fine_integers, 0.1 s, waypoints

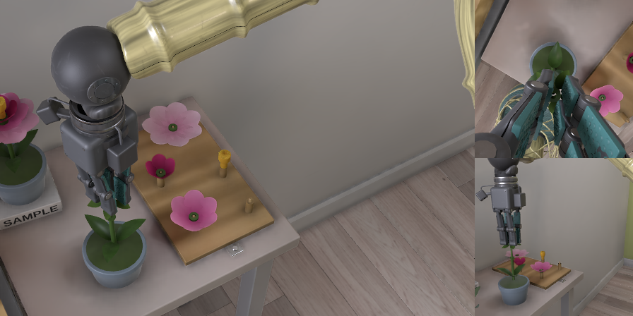R 635 -14 189, 0 0 -100, -2 -100 0, 12. Camera 188 337 951, 36 -52 -77, -77 -64 7
63541,-1360,18947,31391,-326,-41,1219

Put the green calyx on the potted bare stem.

63524,-1398,18070,31416,-325,-11,846
